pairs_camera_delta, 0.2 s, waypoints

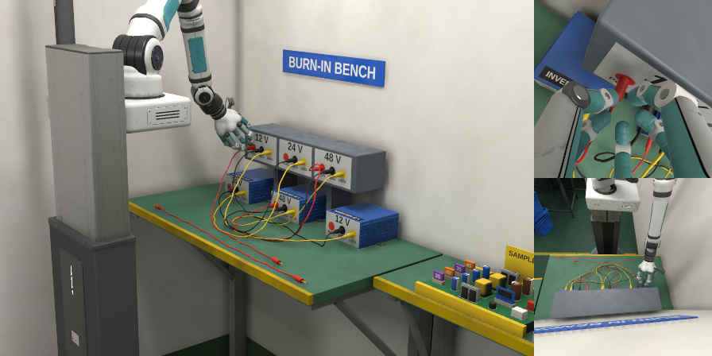R -79 -124 2549, 54 63 55, 35 43 -83, 26, tips 0 -21 147, 21 -7 147, 12 17 146, -13 17 147, -20 -7 147. Base. Camera 752, 1 -97 -25

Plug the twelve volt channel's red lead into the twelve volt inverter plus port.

position x=-1 y=+0 z=-39 rotation rx=-0.1 ry=+5.3 rz=+1.4 thumb thumb_x=+0 thumb_y=+0 thumb_z=+0 index index_x=+0 index_y=+1 index_z=+0 middle middle_x=+0 middle_y=+0 middle_z=+0 ring ring_x=+0 ring_y=+0 ring_z=+0 little little_x=+0 little_y=+0 little_z=+0 | base forward=+0 left=+0 turn_left=+0.0
